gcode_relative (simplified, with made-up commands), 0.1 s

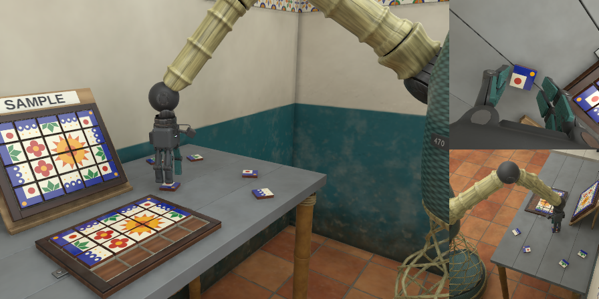R 806 -325 48, 0 0 -100, 31 95 0, 64. Base. Camera 723 670 410, -8 -96 -28, -100 9 -1

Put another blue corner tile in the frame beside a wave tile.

G4 P0
